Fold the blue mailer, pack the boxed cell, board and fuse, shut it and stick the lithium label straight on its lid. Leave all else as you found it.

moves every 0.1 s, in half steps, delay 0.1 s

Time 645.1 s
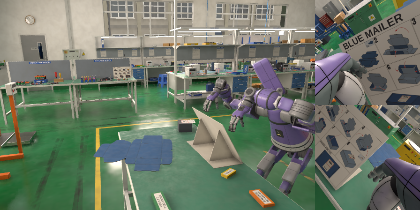C514 R606618691500600500417500443096t515488623i521606624m504606625r487607622e658621748 L620619586500600500583500556096t515512623i521394624m504394625r487393622e684580539

hold
R500494500 L500494500e494510500
R500482500e483500493 L500480500e487520498
R501466502e474492490 L501464502e484518501
R500454500e472478490 L500454500e483510505
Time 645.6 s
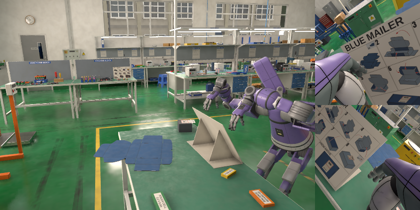C514 R606615691500600500418500443096t515488623i521606624m504606625r487607622e656620748 L620615586500600500583500556096t515512623i521394624m504394625r487393622e683582538

R502446499500500500500e469470489 L500446500498500501500e484504509
R499444498e471466488 L500444500e487496511
R500452500e480466492 L500454500500500500500e488494510
R500456500e482468491 L500458500e489496512
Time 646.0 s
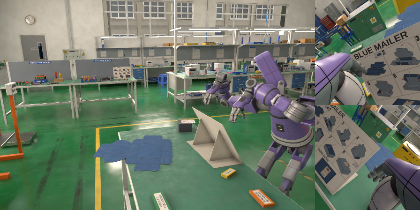C514 R606604691500600500418500443096t515488623i521606624m504606625r487607622e650614745 L620604586499600499583501556096t515512623i521394624m504394625r487393622e680582540

R500466500e487474492 L500468500e489502512
R497478499e489486491 L498482501e492502509
Re491500492
hold
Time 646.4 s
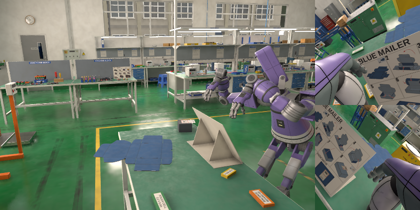C514 R606597691500600500418500443096t515488623i521606624m504606625r487607622e647609743 L620598586500600500583500556096t515512623i521394624m504394625r487393622e678582542

hold
hold
hold
R500500500 E506502
E527509
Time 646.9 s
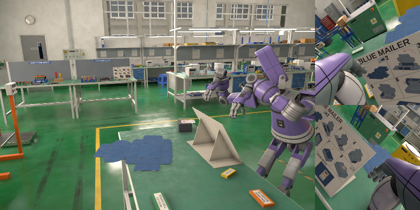C514 R606597691500600500418500443096t515488623i521606624m504606625r487607622e646609743 L620598586500600500583501556096t515512623i521394624m504394625r487393622e678582542

E559519
E592531
L500500498 E618539
E631543
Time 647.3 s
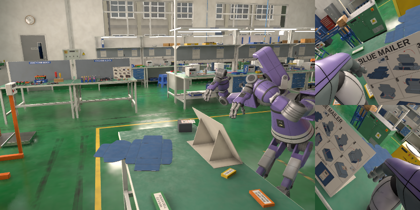C514 R606597691500600500418500443096t515488623i521606624m504606625r487607622e646609743 L620598586500600500583501556096t515512623i521394624m504394625r487393622e678582543

E630543
E612537
L500500500501500498500 E581527
hold
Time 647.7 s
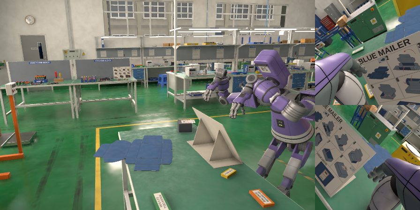C514 R606597691500600500418500443096t515488623i521606624m504606625r487607622e646609743 L620598585500600500583500556096t515512623i521394624m504394625r487393622e678582542

hold
hold
hold
hold
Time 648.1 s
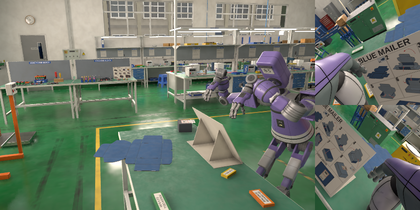C514 R606597691500600500418500443096t515488623i521606624m504606625r487607622e646609743 L620598586500600500583500556096t515512623i521394624m504394625r487393622e678582543

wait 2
B500500499
B500499495
B500498489
B500496482
B499495476
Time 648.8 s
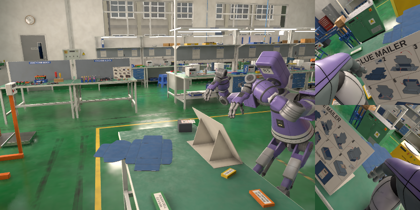C514 R607597694500600500416500445096t515488623i521606624m504606625r487607622e648609744 L618598588500600500584500554096t515512623i521394624m504394625r487393622e676582544

B499493469
B499492463
B499491457
B498490451
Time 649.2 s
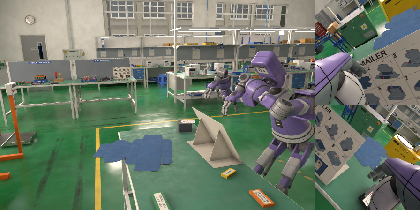C514 R610597706500600500412500452096t515488623i521606624m504606625r487607622e656609753 L612598600500600500588500547096t515512623i521394624m504394625r487393622e666582551

B498489447
B498488442
B498487436
B498486432
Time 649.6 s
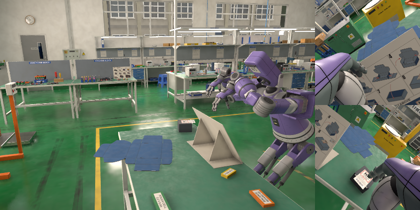C514 R621597731500600500405500470096t515488623i521606624m504606625r487607622e672609767 L603598626500600500595500530096t515512623i521394624m504394625r487393622e649582566

B498485429
B497484425
B497484422
B497484419
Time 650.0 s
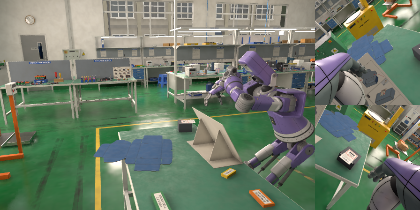C514 R639597758500600500400500491096t515488623i521606624m504606625r487607622e696609782 L599598660500600500600500508096t515512623i521394624m504394625r487393622e631582590

B497483420
B497482416
B497483415
B497483416
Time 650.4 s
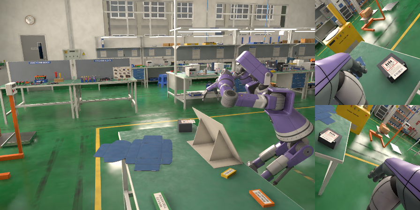C514 R667597783500600500401500516096t515488623i521606624m504606625r487607622e728609792 L604598698500600500599500483096t515512623i521394624m504394625r487393622e617582622

B497483415
B497482415
B497483417
B497483421
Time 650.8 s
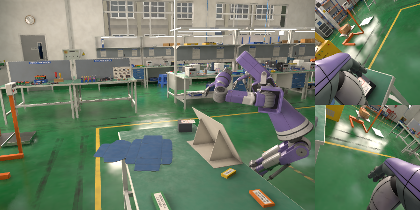C514 R701597801499600500409500541096t515488623i521606624m504606625r487607622e762609793 L618598734500600499591500459096t515512623i521394624m504394625r487393622e611582658

B497484422
B497485425
B498485427
B498486432
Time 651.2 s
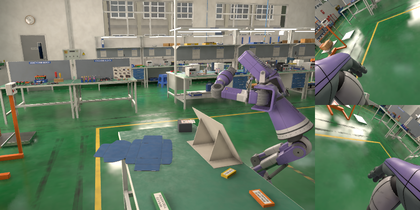C514 R735597808499600500421500561096t515488623i521606624m504606625r487607622e793609787 L638598763500600499579500439096t515512623i521394624m504394625r487393622e614582691

L500500500 B498487437
B498488441
B498488445
B498489449
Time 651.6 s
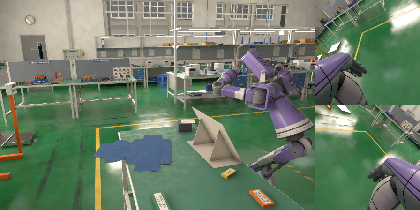C514 R759597809499600500432500574096t515488623i521606624m504606625r487607622e816609776 L657598780500600499568500426096t515512623i521394624m504394625r487393622e623582717

B499491456
B499492462
B499494468
B499495475
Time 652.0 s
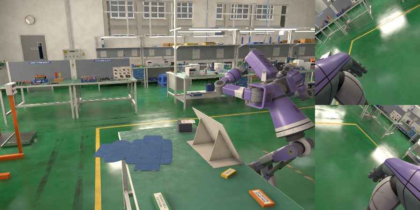C514 R780597806500600500443500582096t515488623i521606624m504606625r487607622e832609766 L675598792500600500557500418096t515512623i521394624m504394625r487393622e632582734

B500496480
B500497488
B500499494
B502500499
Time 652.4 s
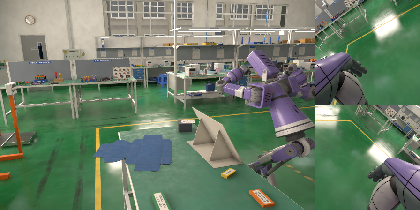C514 R789597804500600500449500586096t515488623i521606624m504606625r487607622e838609760 L683598797500600500551500414096t515512623i521394624m504394625r487393622e636582741

B508499502
B515499505
B523498506
B531498508
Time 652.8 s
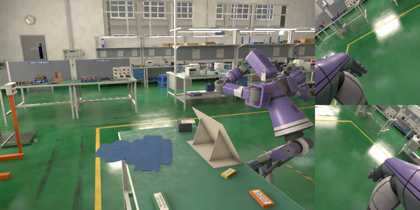C514 R786597808500600500448499585096t515488623i521606624m504606625r487607622e836609764 L680598800500600500552500415096t515512623i521394624m504394625r487393622e635582743

B537497509
B543497511
B548497513
B553497514
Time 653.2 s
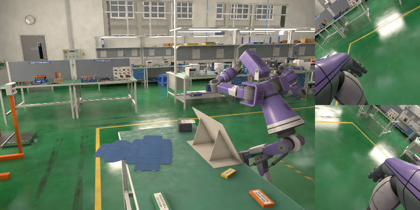C514 R777597822500600500446500584096t515488623i521606624m504606625r487607622e827609780 L671598811500600500554500416096t515512623i521394624m504394625r487393622e626582755

B558496515
B562496516
B565496517
B568496518
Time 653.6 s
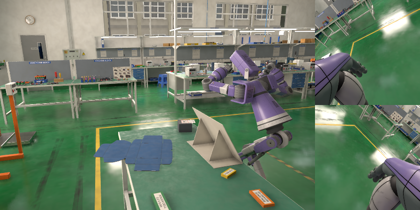C514 R756597849500600500441500581096t515488623i521606624m504606625r487607622e811609806 L651598833500600500558500419096t515512623i521394624m504394625r487393622e612582771

B571496519
B572496519
B571495519
B571495519
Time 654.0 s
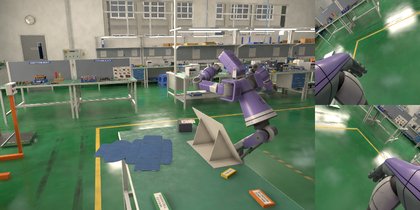C514 R732598878500600500437500578096t515488623i521606624m504606625r487607622e790609837 L628598856500600500563500422096t515512623i521394624m504394625r487393622e593582791

B570496519
B567496518
B565496517
B563496516
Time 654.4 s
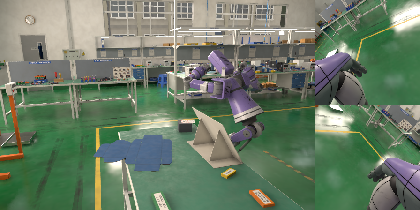C514 R710597901500600500433500574096t515488623i521606624m504606625r487607622e767609867 L608598874500600500567500426096t515512623i521394624m504394625r487393622e573582810

B558496515
B554496514
B549497513
B543497512
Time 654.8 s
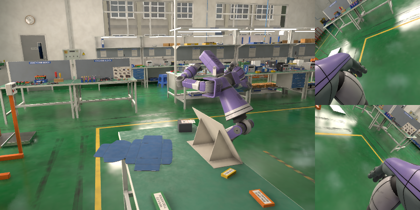C514 R689597922500600500430500571096t515488623i521606624m504606625r487607622e747609891 L587598890500600500570500429096t515512623i521394624m504394625r487393622e555582825

B537498510
B530498508
B524498506
B516499504
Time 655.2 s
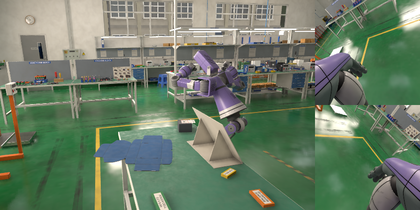C514 R672597937500600500427500569096t515488623i521606624m504606625r487607622e733609907 L572598901500600500572500431096t515512623i521394624m504394625r487393622e543582834

B508499502
B504500503
B507500508
B515501517
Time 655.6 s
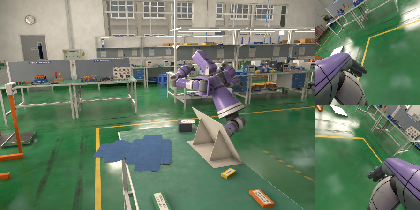C514 R669597939500600500427500568096t515488623i521606624m504606625r487607622e729609911 L569598903500600500573500432096t515512623i521394624m504394625r487393622e540582837

B525502528
B534502538
B542503546
B548504553
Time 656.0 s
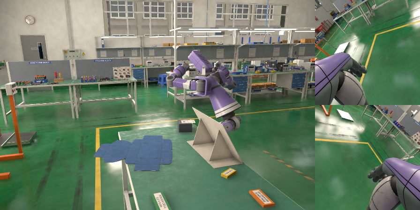C514 R652597946499600500422499562096t515488623i521606624m504606625r487607622e713609923 L555598902500600500578500438096t515512623i521394624m504394625r487393622e531582834

B554505560
B560506568
B564507572
B568507576
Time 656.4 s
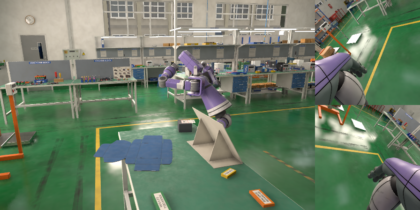C514 R610597958500600500412500547096t515488623i521606624m504606625r487607622e674609945 L523598897500600500588500452096t515512623i521394624m504394625r487393622e511582825

B569507577
B569507578
B568508577
B566508575
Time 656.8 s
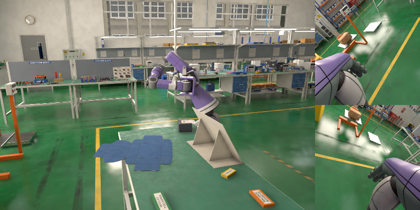C514 R545598961500600500403500522096t515488623i521606624m504606625r487607622e618609964 L477598879500600500597500477096t515512623i521394624m504394625r487393622e487582809

B565507573
B562506570
B557505564
B550505557
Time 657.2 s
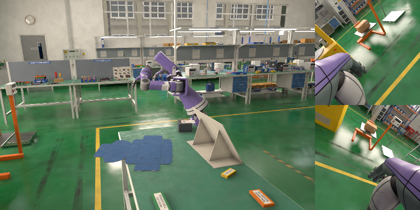C514 R492598950500600500400500501096t515488623i521606624m504606625r487607622e562609969 L443599855500600500600500499096t515512623i521394624m504394625r487393622e469582789

B544504550
B537503542
B529502533
B520501523
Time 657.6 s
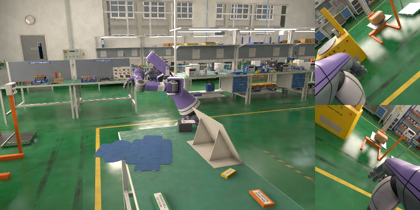C514 R460598936500600500401500486096t515488623i521606624m504606625r487607622e523609965 L425598835500600500599500513096t515512623i521394624m504394625r487393622e459582772

B511500513
B504500504
B505500501
B511499502
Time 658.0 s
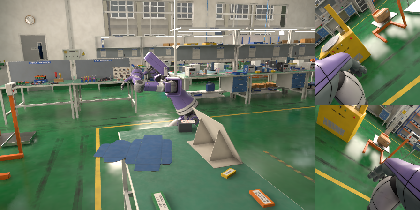C514 R453597932500600500401500483096t515488623i521606624m504606625r487607622e511609962 L421598831500600500599500517096t515512623i521394624m504394625r487393622e456582767

B518499504
B525499506
B532499507
B538499509
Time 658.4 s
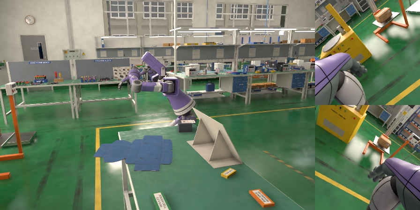C514 R444597930500600500402499482096t515488623i521606624m504606625r487607622e503609961 L413598828500600500598500518096t515512623i521394624m504394625r487393622e450582766

B543499510
B548499511
B552499512
B556499513
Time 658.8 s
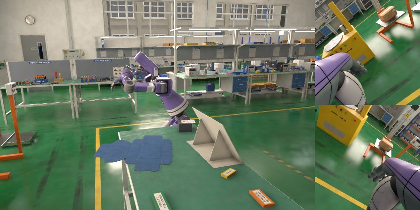C514 R421597924500600500402500479096t515488623i521606624m504606625r487607622e481609957 L394598821500600500598500521096t515512623i521394624m504394625r487393622e434582760

B561498514
B564498514
B568498515
B569499516
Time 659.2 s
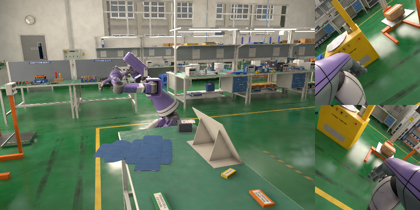C514 R391597915500600500403500475096t515488623i521606624m504606625r487607622e450609951 L368598811500600500597500525096t515512623i521394624m504394625r487393622e411582752

B572499517
B572499517
B571498516
B573498516
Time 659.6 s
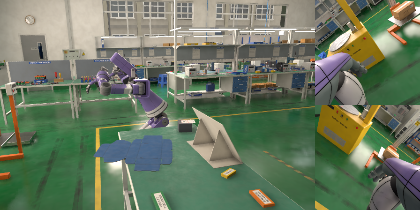C514 R357597902500600500405500470096t515488623i521606624m504606625r487607622e415609941 L339598797500600500595500530096t515512623i521394624m504394625r487393622e386582740

B573498516
B571499516
B567499516
B565499515
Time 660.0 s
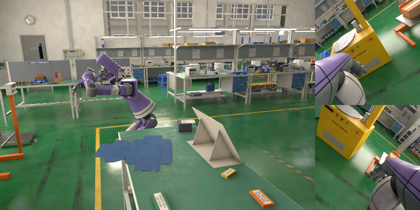C514 R323598888500600500406500465096t515488623i521606624m504606625r487607622e379609930 L311598782500600500594500535096t515512623i521394624m504394625r487393622e360582728

B561498514
B559498514
B554499513
B549499511
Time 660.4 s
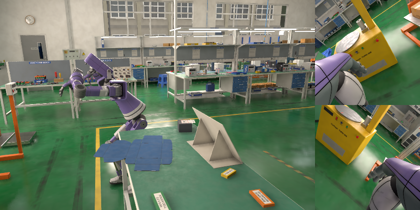C514 R295598875500600500408500461096t515488623i521606624m504606625r487607622e349609918 L287598768500600500592500539096t515512623i521394624m504394625r487393622e338582716

B544499510
B539499509
B532499507
B526499506
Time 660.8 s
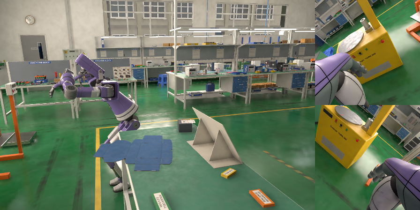C514 R276598864500600500409500458096t515488623i521606624m504606625r487607622e327609909 L271598758500600500591500541096t515512623i521394624m504394625r487393622e323582707

B519499504
B513500503
hold
B504500503
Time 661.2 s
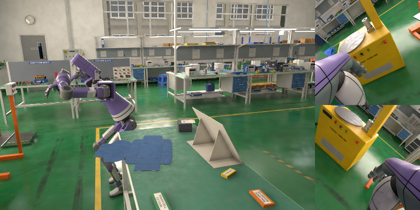C514 R268598860500600500410500457096t515488623i521606624m504606625r487607622e317609905 L265598754500600500591500542096t515512623i521394624m504394625r487393622e316582702

B507500510
B515500519
B523500528
B530501536
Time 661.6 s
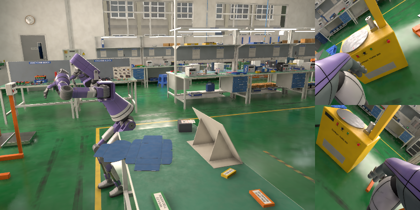C514 R263597854500600500411499454096t515488623i521606624m504606625r487607622e311609902 L264598748500600500589500546096t515512623i521394624m504394625r487393622e316582699

B536502544
B541502551
B547503559
B552503565
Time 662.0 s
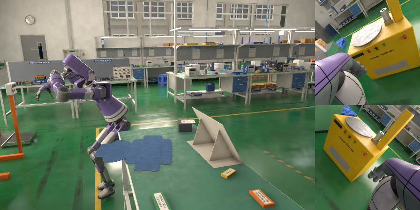C514 R242597830500600500419499442096t515488623i521606624m504606625r487607622e285609885 L257598724500600500582500558096t515512623i521394624m504394625r487393622e316582685

B556504570
B559505574
B562505578
B563505579
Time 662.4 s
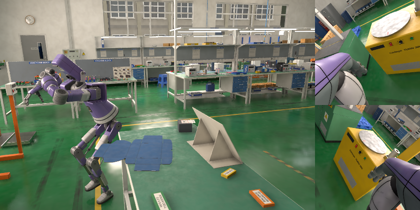C514 R216597786500600500433500426096t515488623i521606624m504606625r487607622e248609851 L255598687500600500567500574096t515512623i521394624m504394625r487393622e320582661

B565505582
B565505581
B565505581
B564506580
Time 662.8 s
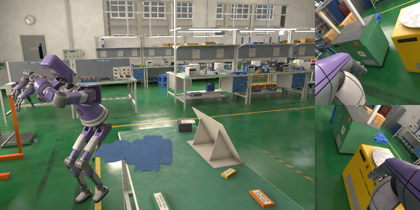C514 R200597732500600500453500412096t515488623i521606624m504606625r487607622e215609803 L262598645500600500547500588096t515512623i521394624m504394625r487393622e331582636

B562505578
B559505575
B556504571
B551503564
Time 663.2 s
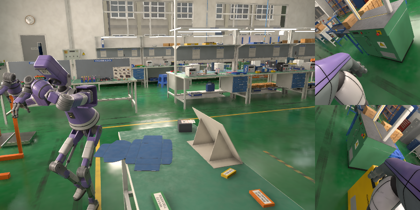C514 R198598678500600500475500403096t515488623i521606624m504606625r487607622e196609750 L278598607500600500525500597096t515512623i521394624m504394625r487393622e348582615

B546503557
B541502551
B535502544
B529501536
